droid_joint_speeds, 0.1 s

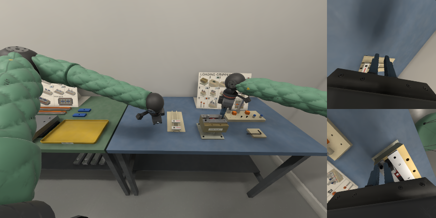R joints 92 49 -90 109 -89 91 -18, 744 -211 128, 0 0 -100, -98 20 0, 14. L joints 112 48 -117 137 62 -79 -153, 627 174 114, 49 11 -87, 79 38 49, 15. Torso joints 622. Base. Camera 149 20 548, 79 19 -58, 23 -97 0

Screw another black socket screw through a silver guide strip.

[0.00, 0.00, -0.01, 0.00, -0.03, 0.00, -2.00, 0.87, -0.01, 0.00, -0.01, 0.00, -0.01, 0.00, 0.01, 0.86, 0.006, 0.000, 0.000, 0.00]
